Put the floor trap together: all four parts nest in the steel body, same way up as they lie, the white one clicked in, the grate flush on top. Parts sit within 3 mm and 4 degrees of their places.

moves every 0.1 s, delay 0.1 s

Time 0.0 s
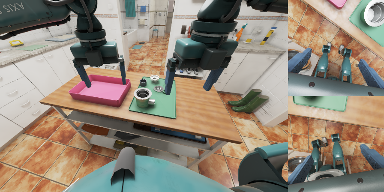C543 R536545306500600500599500514110e608503292 L471550321501600500599499515110e406510286 E491542

hold
B502500505
B508502516
B516504532
B524505548
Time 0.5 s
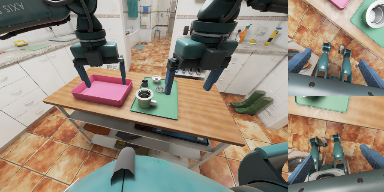C543 R536545306500600500599500514110e609503290 L471550321500600500599500515110e407510287 E491542

B529507560
B533508568
B534509571
B534508571
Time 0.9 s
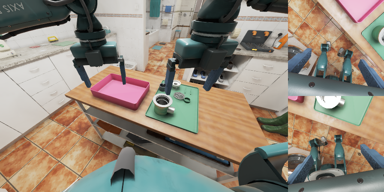C543 R536545306500600500599500514110e611503287 L471550321501600500599499515110e408510287 E491542

B531508566
B527507557
B521505544
B514503530
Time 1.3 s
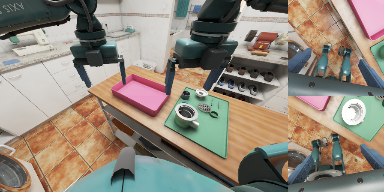C543 R536545306500600500599500514110e610503289 L471550321501600500599499515110e408510286 E491542

B507501514
hold
hold
hold
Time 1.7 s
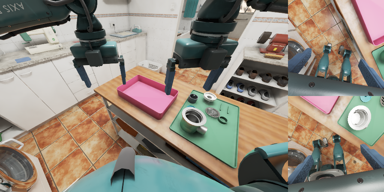C543 R536545306500600500599500514110e608503292 L471550321501600500599499515110e406510286 E491542

hold
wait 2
E499500
E484500
E455501
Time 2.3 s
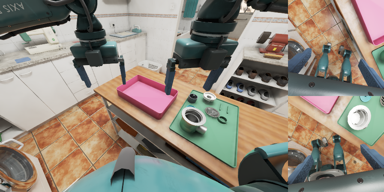C543 R536545306500600500599500514110e608503292 L471550321501600500599499515110e406510286 E491542

E422502
E398502
E393502
E408502
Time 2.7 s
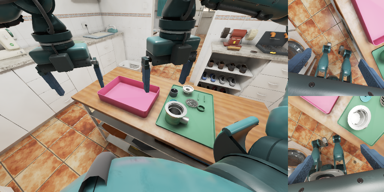C543 R515545312500600500592500538110e589503316 L449550310501600500592499539110e395510260 E477543

E441501
hold
hold
hold
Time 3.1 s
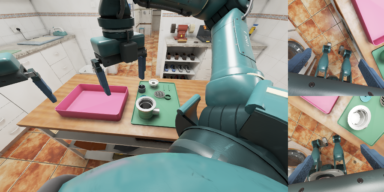C543 R490545312500600500576500565110e558503339 L427550289501600500575499566110e392510225 E459543

hold
hold
hold
R501503507500501500460
R501507515500502500460
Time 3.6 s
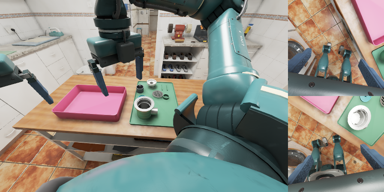C543 R489545312500600500575500566110e557503339 L427550288501600500575499567110e392510223 E458543

R502513528500503500460
R503519540500504500460
R505522548500505500460
R505523550500505500460e514519504
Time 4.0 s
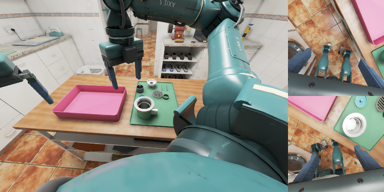C543 R490551325500600500578500562078e561509341 L427550288501600500575499567110e392510223 E458543

R504524551501506500460e512516503
R504524551501506500460e508515503
R504524551501506500465e506514503
R505524551500505500500
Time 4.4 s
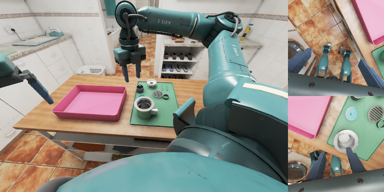C543 R492561346500600500583500555042e566516343 L427550288501600500575499567110e392510223 E458543

R504524550501505500500
R504525550501506501500
R504526550501506501500
R504528549501506500500
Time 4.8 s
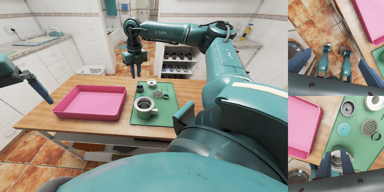C543 R494572367500600499588501548021e566522345 L427550288501600500575499567110e392510223 E458543

R503529548501505500500
R502531547501505500500
R502533543501505500500e480508506
R502534536500505500500
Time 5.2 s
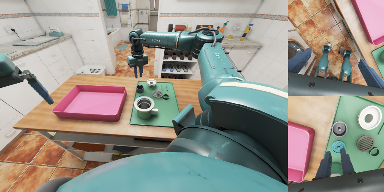C543 R496585387500600500591500541021e560527347 L427550288501600500575499567110e392510223 E458543

R501528523501504501500
R500519511501503501500
R499509504
hold
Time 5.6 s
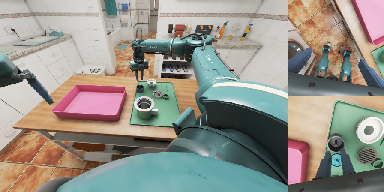C543 R497595396500600500593500536021e555530349 L427550288501600500575499567110e392510223 E458543

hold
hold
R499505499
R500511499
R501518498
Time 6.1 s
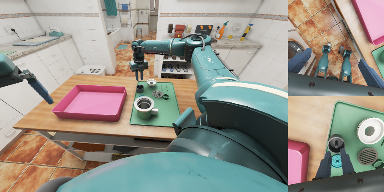C543 R497596396500600500593500536021e554531349 L427550288501600500575499567110e392510223 E458543

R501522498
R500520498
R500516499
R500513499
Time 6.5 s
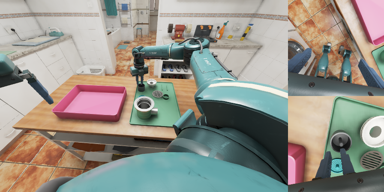C543 R497604395500600500593500536021e554534349 L427550288501600500575499567110e392510223 E458543

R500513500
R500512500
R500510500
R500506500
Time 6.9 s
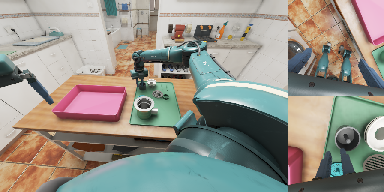C543 R497609395500600500593500536021e554536349 L427550288501600500575499567110e392510223 E458543

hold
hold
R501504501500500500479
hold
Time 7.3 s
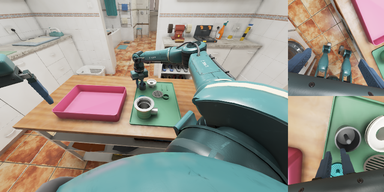C543 R497610395500600500593500536021e554536350 L427550288501600500575499567110e392510224 E458543

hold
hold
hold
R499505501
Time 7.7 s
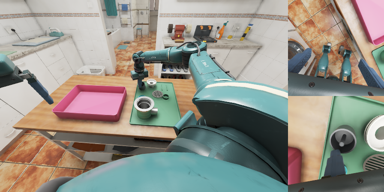C543 R497610395500600500593500536000e554536350 L427550288501600500575499567110e392510224 E458543

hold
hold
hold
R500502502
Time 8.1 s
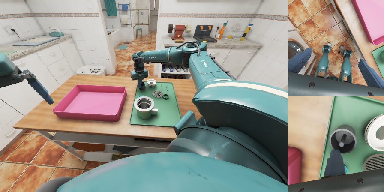C543 R497610395500600500593500536000e554536350 L427550288501600500575499567110e392510224 E458543

R500499502
R500497502
R500494501
R500491500
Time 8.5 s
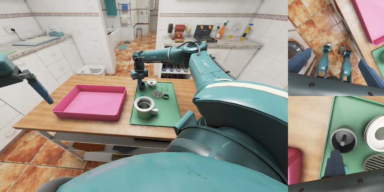C543 R497609395500600500593500536000e554536349 L427550288501600500575499567110e392510223 E458543

R500489500500500501521
R501484503
R503480506
R506482514
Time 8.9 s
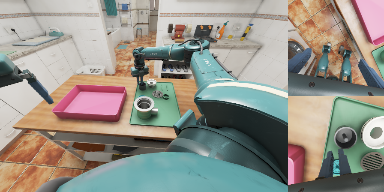C543 R497603396499600500593501536017e555535349 L427550288501600500575499567110e392510223 E458543

R510488520
R509494519
R507497514
R504499508
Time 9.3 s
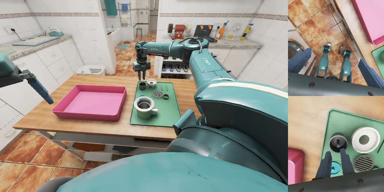C543 R501599403499600500593501536021e554534349 L427550288501600500575499567110e392510223 E458543

R501500503500500499500
hold
hold
R501507500
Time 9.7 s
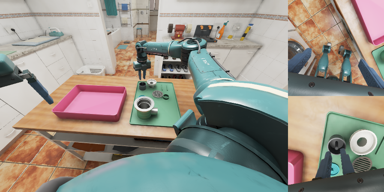C543 R502599404500600500593500536021e552534349 L427550288501600500575499567110e392510223 E458543

R501513499
R501517498e500502500
R501517499
R500516499
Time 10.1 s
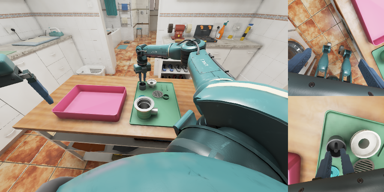C543 R502604404500600500593500536021e552535349 L427550288501600500575499567110e392510223 E458543

R501515499
R500514500
R500511500
R500507500
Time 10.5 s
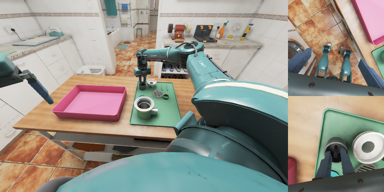C543 R502610403500600500593500536021e551537350 L427550288501600500575499567110e392510223 E458543

hold
hold
R500500500500500500479
hold
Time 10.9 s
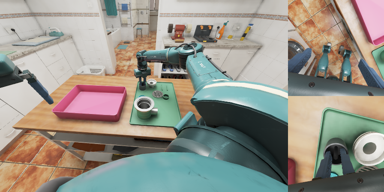C543 R502611403500600500593500536020e551538350 L427550288501600500575499567110e392510223 E458543

hold
hold
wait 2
R500493500
R500485500
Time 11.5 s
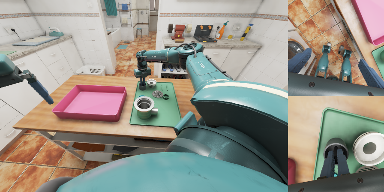C543 R502611403500600500593500536008e551538350 L427550288501600500575499567110e392510223 E458543

R500472497
R500463493
R501458484
R502460474
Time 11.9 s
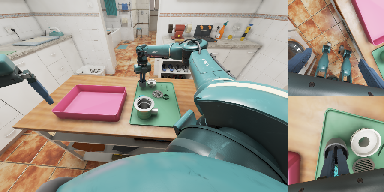C543 R502601402500600500593500536008e554534349 L427550288501600500575499567110e392510223 E458543

R502467463
R502474456
R503483451
R503490449e524496491
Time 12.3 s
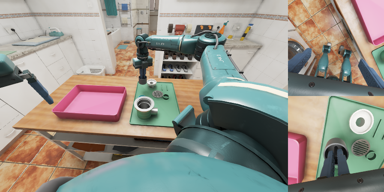C543 R503586388500600501593500536008e565528346 L427550288501600500575499567110e392510223 E458543

R503496448
R503499447
R504500447
R503500448
